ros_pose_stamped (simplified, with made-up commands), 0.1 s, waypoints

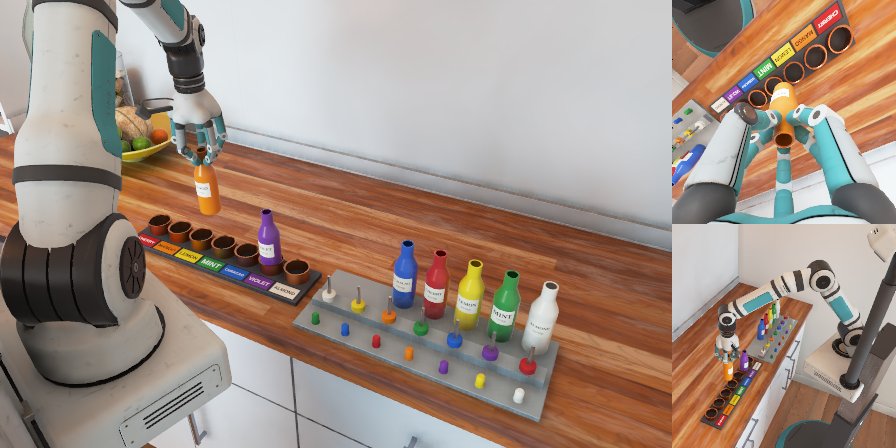R 449 426 251, 0 0 -100, 94 33 0, 19, tips 0 -18 145, 16 -5 145, 11 14 145, -10 14 145, -17 -5 145. Base. Camera -40 -514 774, 56 60 -57, 73 -69 -1
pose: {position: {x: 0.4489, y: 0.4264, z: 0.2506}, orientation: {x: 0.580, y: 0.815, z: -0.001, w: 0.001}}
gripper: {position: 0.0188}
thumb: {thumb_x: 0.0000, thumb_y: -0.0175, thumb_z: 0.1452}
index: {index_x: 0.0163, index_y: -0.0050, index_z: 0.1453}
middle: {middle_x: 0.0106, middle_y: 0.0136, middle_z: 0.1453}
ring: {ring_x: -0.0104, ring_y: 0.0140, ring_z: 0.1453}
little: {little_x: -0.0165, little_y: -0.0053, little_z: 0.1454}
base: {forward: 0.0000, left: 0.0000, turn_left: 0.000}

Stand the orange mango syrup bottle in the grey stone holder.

pose: {position: {x: 0.4113, y: 0.5031, z: 0.2006}, orientation: {x: 0.580, y: 0.815, z: 0.001, w: 0.002}}
gripper: {position: 0.0039}
thumb: {thumb_x: 0.0000, thumb_y: -0.0029, thumb_z: 0.1365}
index: {index_x: -0.0035, index_y: 0.0009, index_z: 0.1325}
middle: {middle_x: -0.0023, middle_y: -0.0034, middle_z: 0.1324}
ring: {ring_x: 0.0036, ring_y: -0.0030, ring_z: 0.1323}
little: {little_x: 0.0042, little_y: 0.0006, little_z: 0.1326}
base: {forward: 0.0001, left: -0.0004, turn_left: 0.000}
